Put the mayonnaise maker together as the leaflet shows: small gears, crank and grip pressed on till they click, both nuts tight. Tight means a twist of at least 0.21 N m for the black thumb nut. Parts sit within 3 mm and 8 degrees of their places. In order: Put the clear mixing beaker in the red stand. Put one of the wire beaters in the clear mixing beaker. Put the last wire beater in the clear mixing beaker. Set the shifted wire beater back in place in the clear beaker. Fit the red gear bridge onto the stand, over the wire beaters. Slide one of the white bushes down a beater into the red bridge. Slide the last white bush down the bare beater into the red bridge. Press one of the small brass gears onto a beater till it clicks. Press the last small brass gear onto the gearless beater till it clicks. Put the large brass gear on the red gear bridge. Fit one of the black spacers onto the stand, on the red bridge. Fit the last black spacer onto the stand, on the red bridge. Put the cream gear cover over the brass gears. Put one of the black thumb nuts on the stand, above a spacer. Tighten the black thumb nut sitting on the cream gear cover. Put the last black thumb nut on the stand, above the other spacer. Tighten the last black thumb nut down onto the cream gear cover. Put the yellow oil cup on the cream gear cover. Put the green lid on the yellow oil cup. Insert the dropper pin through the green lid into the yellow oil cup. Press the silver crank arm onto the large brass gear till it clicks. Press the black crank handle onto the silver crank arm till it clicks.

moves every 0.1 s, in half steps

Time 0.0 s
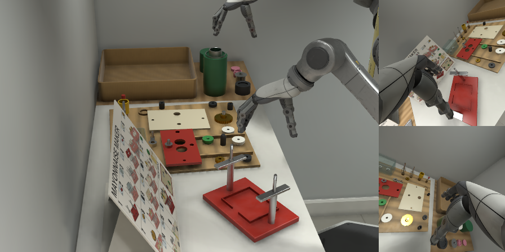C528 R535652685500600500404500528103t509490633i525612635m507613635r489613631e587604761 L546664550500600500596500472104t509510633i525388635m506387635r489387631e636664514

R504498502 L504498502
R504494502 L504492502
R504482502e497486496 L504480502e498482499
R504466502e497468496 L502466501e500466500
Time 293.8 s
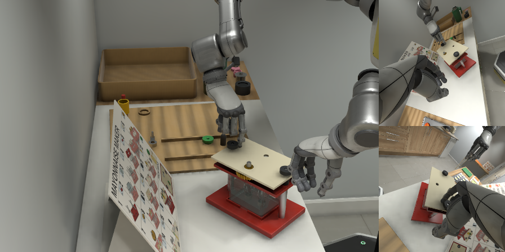C528 R526685577500600500545500410050t511505633i520596636m507547580r489544571e535606677 L564665491500600500560500420014t516465634i525434635m506434635r489434631e660633484

R473498483i496507499
R470500498i496501499
R475498509i497498500
R481496519i498497500e501506503
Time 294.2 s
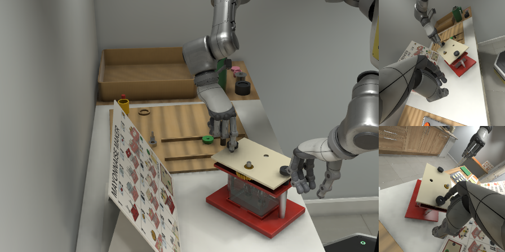C528 R519686574500600500544500410054t511505633i514603634m507547580r489544571e535608675 L563666490500600500560500420014t516465634i525434635m506434635r489434631e660633484

R488496528i500495501e498504508
R495498531i501493501e498500512
R507500533i503491502
R522500532i504490502
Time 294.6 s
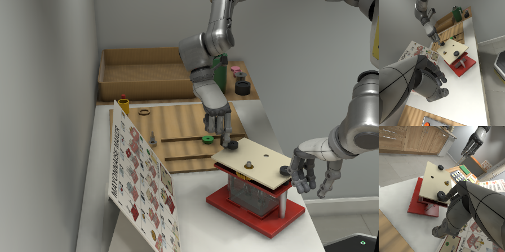C528 R517685579499600500543500410052t511505633i512600634m507547580r489544571e535607679 L563666490500600500560500420014t516465634i525434635m506434635r489434631e660633484

R535500523i504493501
R542500511i504498501
R535498494i503502500
R525500482i502503500
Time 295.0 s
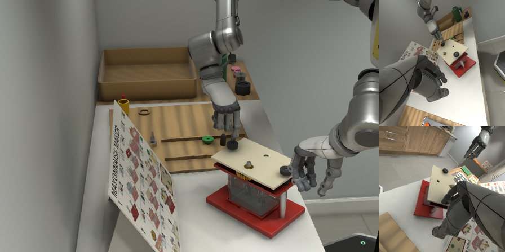C528 R524685582500600500543500410047t511505633i517591636m507547580r489544571e535605682 L564665491500600500560500420014t516465634i525434635m506434635r489434631e660633484

R514500473i501505500
R503500472i499508500
R492498476i499509499
R482498479i498508499
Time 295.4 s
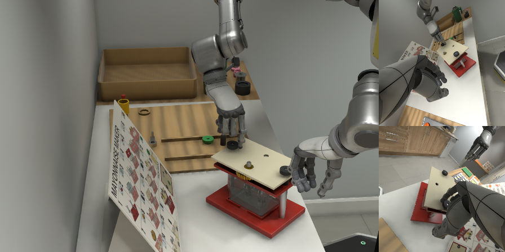C528 R525685577500600500544500410050t511505633i521596636m507547580r489544571e535606677 L564665491500600500560500420014t516465634i525434635m506434635r489434631e660633484

R473498486i497504499e501512473
R471500499i497500500e500510482
R474498511i496497500e499510493
R478498520i496494500e498510499
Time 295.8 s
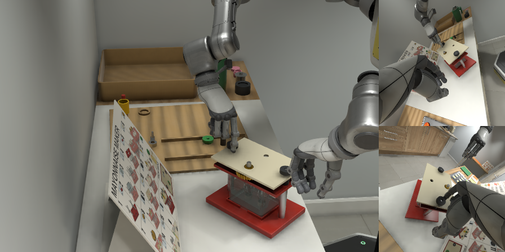C528 R520686574500600500544500410054t511505633i517604635m507547580r489544571e535608674 L564666490500600500560500420014t516465634i525434635m506434635r489434631e660633484

R485496528i497492501
R494498533i500490501
R506498535i502490501
R522500532i503490501
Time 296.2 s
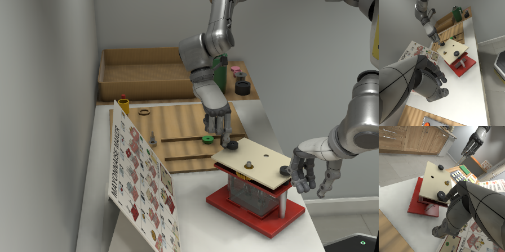C528 R517685579500600500543500410052t511505633i513600634m507547580r489544571e535607679 L563666490500600500560500420014t516465634i525434635m506434635r489434631e660633484

R535500523i503494501
R538498509i503499501
R533498493
R524500481i502504500
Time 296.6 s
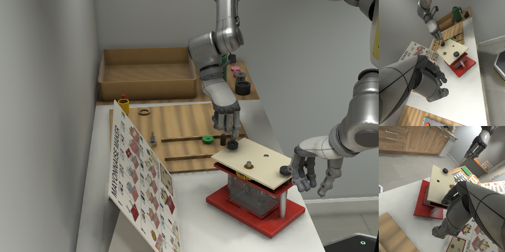C528 R524685582500600500543500410047t511505633i517589636m507547580r489544571e535605682 L564665491500600500560500420014t516465634i525434635m506434635r489434631e660633484

R513500475i501506500e501502469
R503500472i500510500
R495498466i498512499
R491498461i496512499
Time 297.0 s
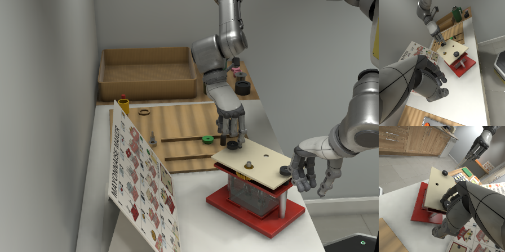C528 R526686576500600500544500410049t511505633i520594636m507547580r489544571e535606676 L564665491500600500560500420014t516465634i525434635m506434635r489434631e660633484

R492498473i495507498
Ri498500500
Ri500497500
hold
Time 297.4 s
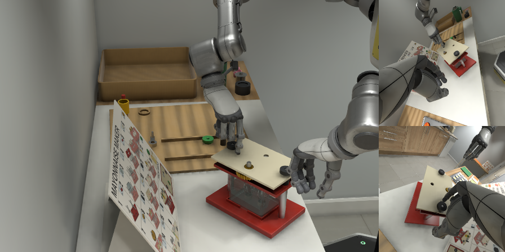C528 R524686572500600500544500410052t511505633i516599635m507547580r489544571e535607673 L563666490500600500560500420014t516465634i525434635m506434635r489434631e660633484

hold
Ri500499500
R505498491t501506497i500496499
R513496475496500498500t502507496i500494497
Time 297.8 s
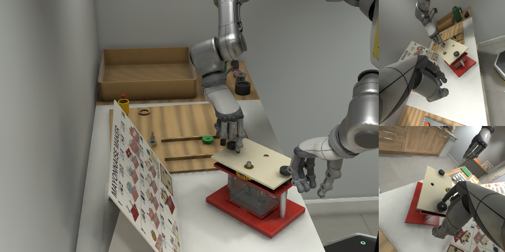C528 R525686572500600500544500410048t512507633i516596635m507547580r489544571e535607673 L564666490500600500560500420014t516465634i525434635m506434635r489434631e660633484

R515496472t501506495i500493495
R510498485t501504495i500495495
Rt501504495i500496495
R502500505t501504495i500496495
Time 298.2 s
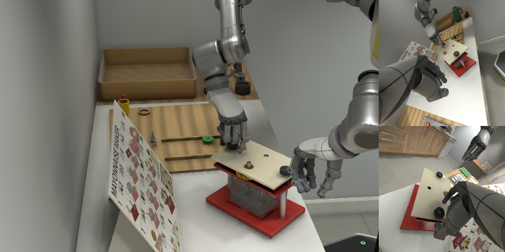C528 R527685567501600499544498410036t513515626i516587629m507547580r489544571e536608670 L564666490500600500560500420014t516465634i525434635m506434635r489434631e660633484

R502504505t501504496i500495495
R501506503i500495497
R501506503i500495498
R503506504t500501500i500496500e500508491
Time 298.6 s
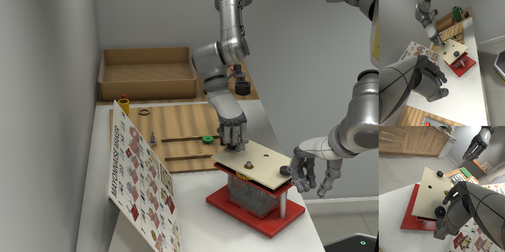C528 R526687567501600498544498410030t514519622i516582624m507547580r489544571e536609670 L564666490500600500560500420014t516465634i525434635m506434635r489434631e660633484

R503506504t500502500i500496500e499508488
R503504504t501503500i501495500e499508488
R503504504t501504500i501495500e499508488
Ri501495500
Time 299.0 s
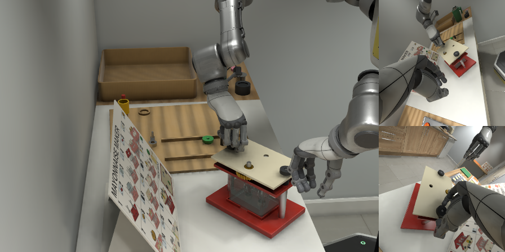C528 R526688568501600499544498410024t515521622i517576624m507547580r489544571e536609669 L564666490500600500560500420014t516465634i525434635m506434635r489434631e660633484

Rt501504500i501495500
R501498503t501504500i501495500
Rt501505500i500499500
Rt501505500
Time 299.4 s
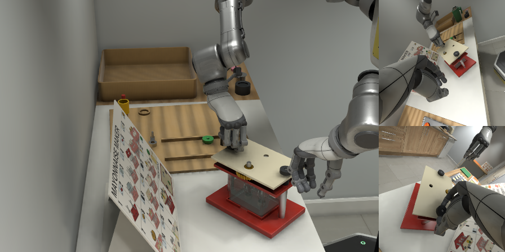C528 R526688567501600498544498410017t516526622i518571624m507547580r489544571e536609669 L564666490500600500560500420014t516465634i525434635m506434635r489434631e660633484

Rt501505500
Rt499500500i500499499
Rt500505499i501492497m500500499r500500499
Rt501512496i502485494m500500496r500500497
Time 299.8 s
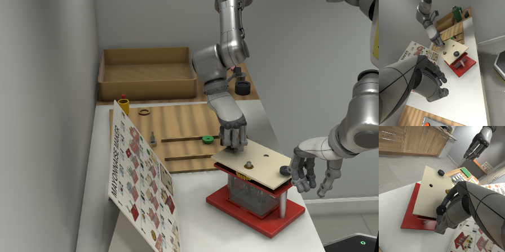C528 R526688567501600498544498410014t516529622i518572624m507547580r489543571e536609669 L564666490500600500560500420014t516465634i525434635m506434635r489434631e660633484

Rt501517495i503481492
Rt501516495m500500497r500500497
Rt501517495m500500497r500500497
Rt501517495m500500497r500500497
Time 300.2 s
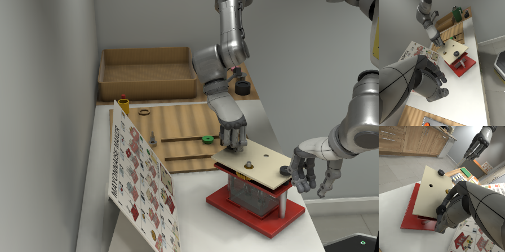C528 R526689567501600498544498410012t516530622i518570623m507547575r489544567e536609669 L564666490500600500560500420014t516465634i525434635m506434635r489434631e660633484

R503498504500504500500t501517495m500500497r500500497
R501498503500528500500t501516495m500500497r500501497
R501498503499550502500t501516495m500500497r500501497
R502498505499548502500t501517495m500500497e510428489
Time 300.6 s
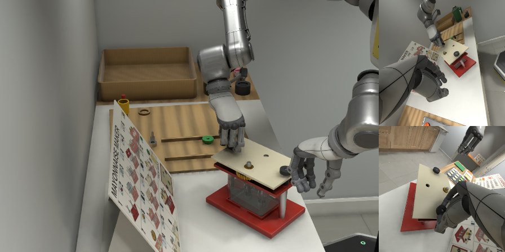C528 R526689567500600499526499403012t516530622i518569623m507548571r489544563e536602670 L564666490500600500560500420014t516465634i525434635m506434635r489434631e660633484

R502496505497536501500t501517495m500501497r500501498
R501498503499530502500t501516495e522428457
R503498504500526500500t501517495r500501499e519446463
R504498505501528498500t501517495r500501499e493520514
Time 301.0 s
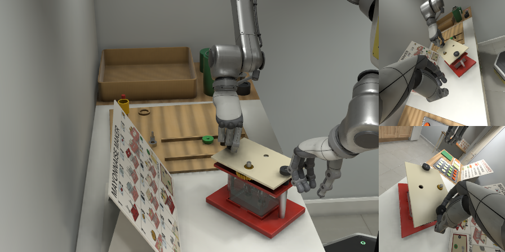C528 R526689567500600499503499400012t516530622i518569623m507549568r489546561e540587664 L564666490500600500560500420014t516465634i525434635m506434635r489434631e660633484

R504500505500542500500t501517495e470590566
R501500507497556501500t501517494
R502498505497564501500t501517494
R503498504497568501500t501517495
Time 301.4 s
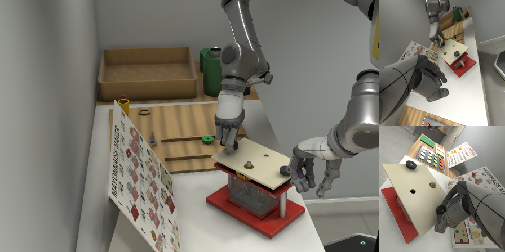C528 R526689568500600499467499406012t516531622i518570623m507549568r489546560e535604675 L563666491500600500560500420014t516465634i525434635m506434635r489434631e660633484

R503498504499570502500t500516495
R503498504499570502500t500516495e500536475
R503498504499570502500t500517495
R503496504499570502500t500517495
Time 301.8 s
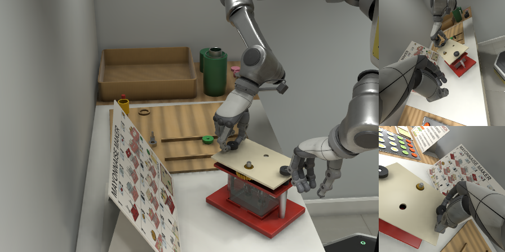C528 R526689568499600498425498434012t516530622i518569623m507549568r489546560e535612672 L564666490500600500560500420014t516465634i525434635m506434635r489434631e660633484

R503496504500570500500t500517495e509514444
R503498504502568501500t500517495
R503498504502568501500t500517494
R503496504502570501500t500517494e518512431
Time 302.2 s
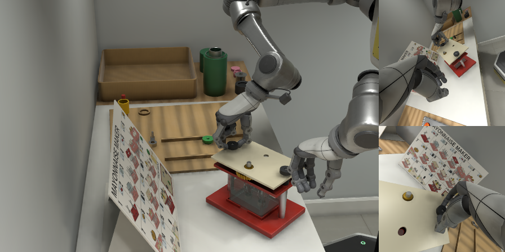C528 R526689568498600498403498477012t516530622i518569623m507549568r489546560e537615661 L564666490500600500560500420014t516465634i525434635m506434635r489434631e660633484

R503496504502570501500t500517495
R504496502502568501500t500517495
R505496503503546499500t500517495
R503496504503520499500t500517494
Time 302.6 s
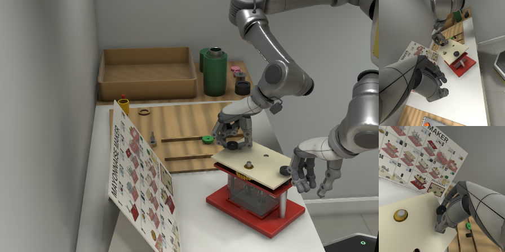C528 R527689568498600499402498521012t516530622i518570623m507549568r489546560e541618650 L564666490500600500560500420014t516465634i525434635m506434635r489434631e660632484

R503496504t500517494
Rt500517494
Rt500517495
Rt500517495
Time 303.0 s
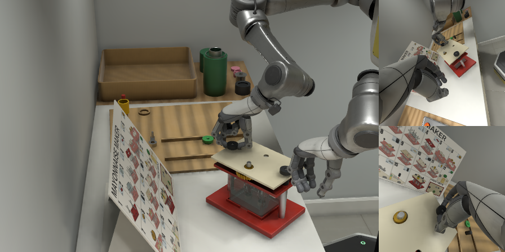C528 R527689568498600500403498523012t516530622i518570623m507549568r489546560e541619649 L564666490500600500560500420014t516465634i525434635m506434635r489434631e660632484

Rt500517495
Rt500517494
R505494503t500517494
Rt500517494
Rt500516494
Rt500516494
Rt500510497i502489496
Rt500502500i500498500
Rt500499500i500500499
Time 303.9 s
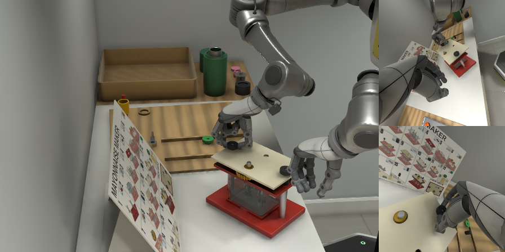C528 R527689568498600500403498523012t516531622i518570624m507549568r489546560e541618649 L564666490500600500560500420014t516465634i525434635m506434635r489434631e660632484

R503496504i500500499
Rt500499500i500499499
Rt500498500i500500499
Rt500496500i500502499
Ri500503500
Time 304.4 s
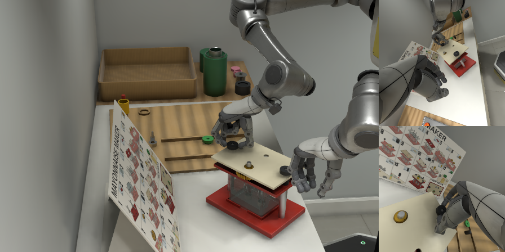C528 R527688568498600500403498523017t516528622i517574623m507549568r489546560e541618649 L564666490500600500560500420014t516465634i525434635m506434635r489434631e660632484

Rt500498500i500502500
Rm500499503r500499503
Rm500499506r500498506
Rm500500506r500498508
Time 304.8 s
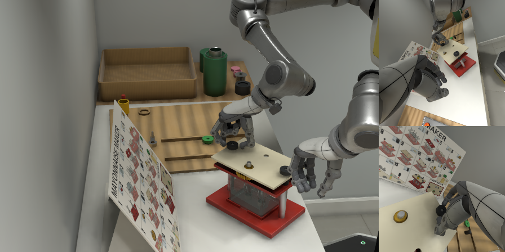C528 R527688568498600500403498523019t516526622i517575624m507548571r489545563e541618649 L564666490500600500560500420014t516465634i525434635m506434635r489434631e660632484

Rm499500507r500499506
Rm499500506r500499505
Rm500499505
hold
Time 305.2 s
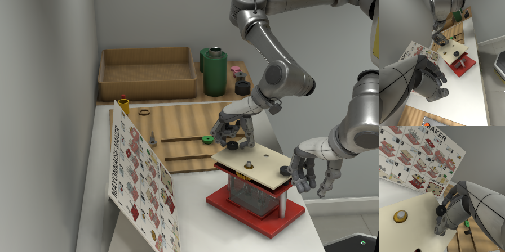C528 R527688568498600500403498523019t516526622i517576624m506547579r489543571e541618649 L564666490500600500560500420014t516465634i525434635m506434635r489434631e660632484

hold
R501500503
hold
hold
hold
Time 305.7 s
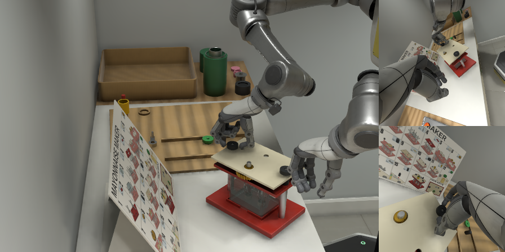C528 R527688568498600500403498523019t516526622i517576624m507547580r489543571e541619649 L564666490500600500560500420014t516465634i525434635m506434635r489434631e660632484

R500498504500466500500t500498500i500502500e490486524
R498498504500430500500
R497496505500414500500
R499496506500412500500e481486576
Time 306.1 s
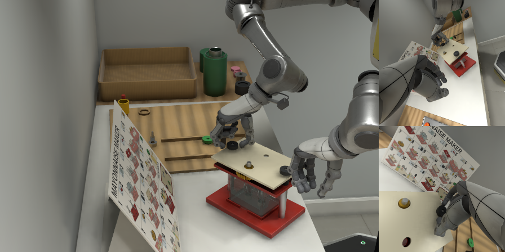C528 R526688568498600500401498483021t515524622i517577624m507547580r489543571e538615658 L564666490500600500560500420014t516465634i525434635m506434635r489434631e660633484

R500498504498410499500
R501498503498410499500e486482570
R501500503499412497500
R501496503498418499500
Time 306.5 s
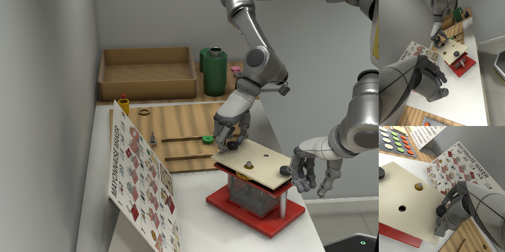C528 R526689568498600500431499427022t515524622i517577624m507547580r489543571e535611672 L564666490500600500560500420014t516465634i525434635m506434635r489434631e660633484

R498496504496448498500
R500496504496480498500
hold
hold
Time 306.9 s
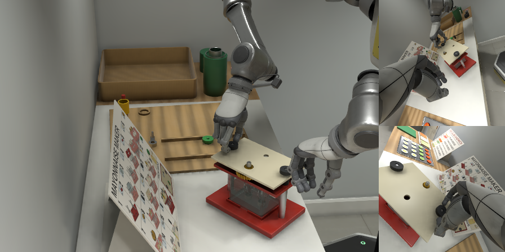C528 R526688568499600499450498413022t515524622i517577624m507547580r489543571e535609676 L564666490500600500560500420014t516465634i525434635m506434635r489434631e660633484

hold
hold
R501500503500498500500t501503500i500497500
Rt501505500i500495500
Ri500495500
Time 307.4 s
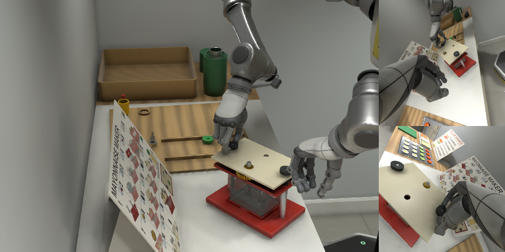C528 R526688568499600499451498413016t516528622i517574624m507547580r489543571e535609676 L564666490500600500560500420014t516465634i525434635m506434635r489434631e660633484

Rt501504500i501495500
Rt500499500i501495500
Rt500503500i500496499
Rt501513496i502488494m500500497r500501498
Rt502523492i504480489r500500497
Rt502525491i504478488m500500496r500500497
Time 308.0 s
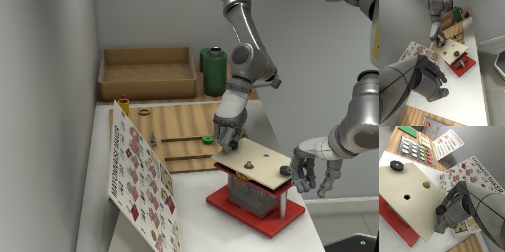C528 R526689568499600499451498413012t516530622i518570623m507547578r489544569e535610676 L564666490500600500560500420014t516465634i525434635m506434635r489434631e660633484

Rt502524492i504477489m500500497r500500497
Rt502524492m500500497r500500497
Rt502523492m500500497r500500497
Rt502523492m500500497r500501497
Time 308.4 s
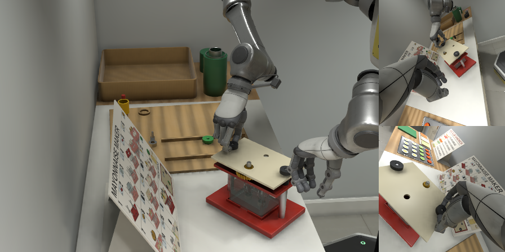C528 R526689568499600499451498413011t517531622i519570623m507547574r489544565e535610676 L564666490500600500560500420014t516465634i525434635m506434635r489434631e660633484

Rt502524491m500500497r500501497
R503498504500504500500t502524491m500500497r500501497
R503498504500524500500t502524491m500500497e501504485
R504498502500544500500t502521493i503479490m500501497r500501498
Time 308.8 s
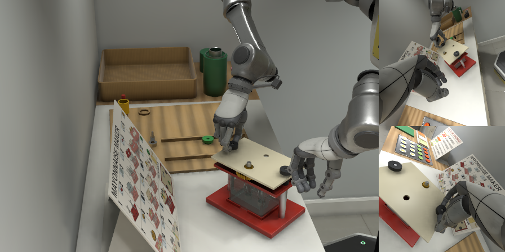C528 R526689568499600499445498417011t517531622i519570623m507547570r489545562e535610675 L564666490500600500560500420014t516465634i525434635m506434635r489434631e660632484

R504498502500554500500t502518494i502483492
R504496502500554500500t502520493i501481491m500501499r500502499
R504498502500534500500t502523492i501478489
Rt503524491
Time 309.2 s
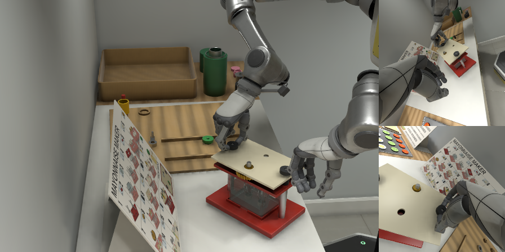C528 R526689568499600499421499439012t516531622i518570623m507548568r489546560e536613670 L564666490500600500560500420014t516465634i525434635m506434635r489434631e660632484

R501496503t503524491m500501500
Rt503524492i505477489
R501496503499502502500t502518494i503482492
Rt501506498i501494498m500499500
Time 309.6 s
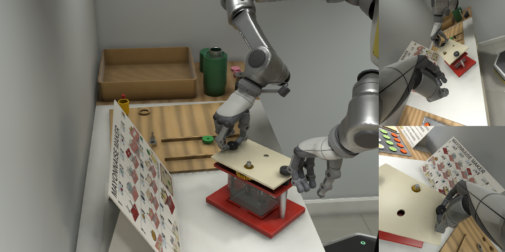C528 R526689568499600499420498440012t516531622i518570623m507549568r489547560e536613670 L564666490500600500560500420014t516465634i525434635m506434635r489434631e660632484

Rt500500499i500501500
Rt500499500
hold
R501498503t500499500i500500499
Rt500498500i500502500
Rt500497500i500503500
hold
Rt500499500m500499504r500498504
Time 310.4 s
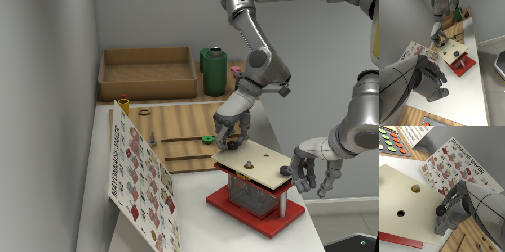C528 R526688568499600498420498441019t516526622i518575623m507548568r489547560e536613670 L564666490500600500560500420014t516465634i525434635m506434635r489434631e660632484

Rm500499507r500499505
Rm500498508r500499506
Rm500500507r500499506
Rm500501505
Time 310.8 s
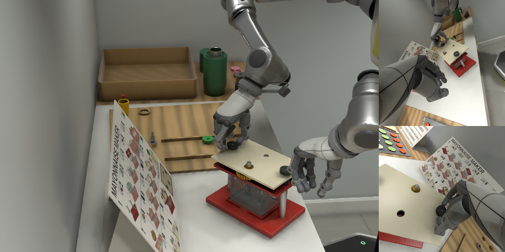C528 R526688568499600498419498441018t516526622i518575623m507546577r489545567e536613670 L564666490500600500560500420014t516465634i525434635m506434635r489434631e660632484

Ri500501500r500498504
Rt500501500i500499500m500500502
R504498502t501505500i500495500
R504498502503500499500
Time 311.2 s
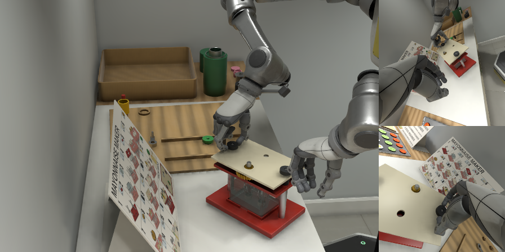C528 R526688568499600499419498441017t516527622i518574623m507547580r489543571e536614670 L564666490500600500560500420014t516465634i525434635m506434635r489434631e660632484

Rt501504500i501495500
Rt500503499i501496498
Rt501513496i502487494m500500497r500501498
Rt502522493i504479490r500500497
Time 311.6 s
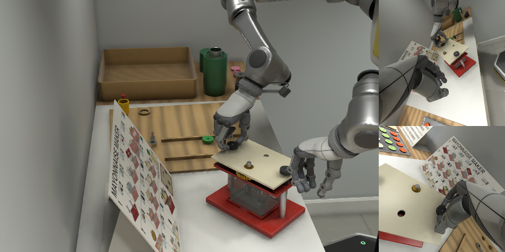C528 R526688568499600500419499441013t516529622i518571623m507547580r489543571e536613669 L564666490500600500560500420014t516465634i525434635m506434635r489434631e660632484

Rt502524492i504478489m500500496r500500497
Rt502524491i504477489m500500497r500500497
Rt502524491m500500497r500500497
Rt502524491m500500497r500500497
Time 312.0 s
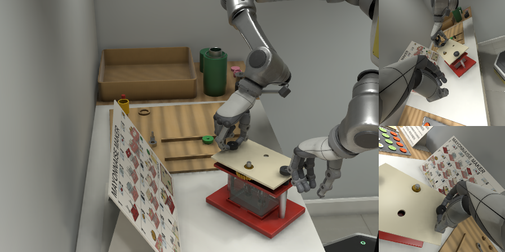C528 R526689568499600500420499441011t517531621i518570623m507547575r489544566e536613669 L564666490500600500560500420014t516465634i525434635m506434635r489434631e660632484

Rt502524492m500500497r500501497
Rt502524492m500500497r500501497
Rt502524492m500500497r500501497
Rt502524491m500500497
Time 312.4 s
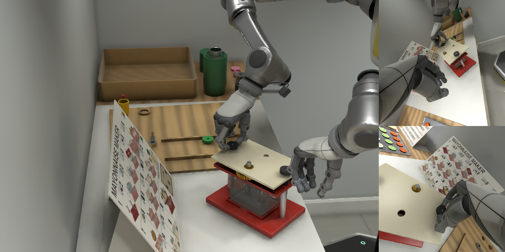C528 R526689568499600500419499441011t517531622i518570623m507547571r489544563e536613669 L564666490500600500560500420014t516465634i525434635m506434635r489434631e660632484

R502498501500504500500t502524491m500501497r500501498
R502496501500522500500t502524491
R502496501499544502500t502524491m500501499r500502499
R502498501499556502500t502524491m500501499e510512451
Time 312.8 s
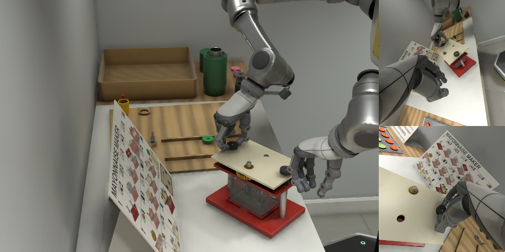C528 R526689568499600500411499454011t517531622i518570623m507548568r489546561e536615666 L564666490500600500560500420014t516465634i525434635m506434635r489434631e660632484

R504496502500558500500t502524491
R504496502502558501500t502524491
R502496501502554501500t502524491
R504496502501534503500t502524491
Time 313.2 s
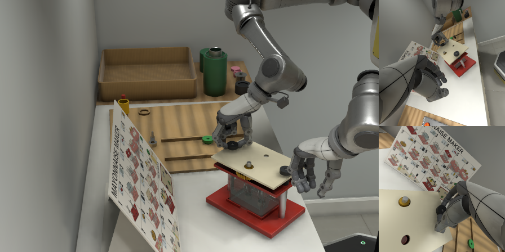C528 R527689568499600500401499489012t517531622i518570623m507549567r489547560e539617656 L564666490500600500560500420014t516465634i525434635m506434635r489434631e660632484

Rt502524491
Rt502524491
Rt502524491
R501496503500502500500t502518494i503482492
